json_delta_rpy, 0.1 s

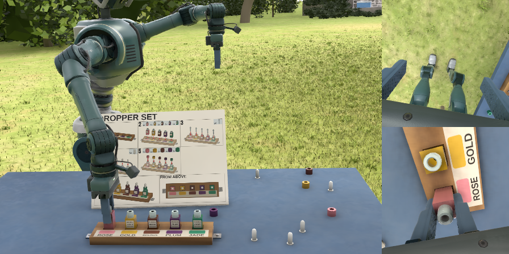R 179 -745 54, 1 0 -100, -1 -100 0, 25. L 461 62 351, 0 0 -100, 0 -100 0, 110. Base. Camera 520 -1946 612, -9 96 -25, 100 8 -4

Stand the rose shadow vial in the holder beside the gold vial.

{"right": {"position": {"x": 0.0, "y": 0.1, "z": -2.8}, "grip": 0.15}}
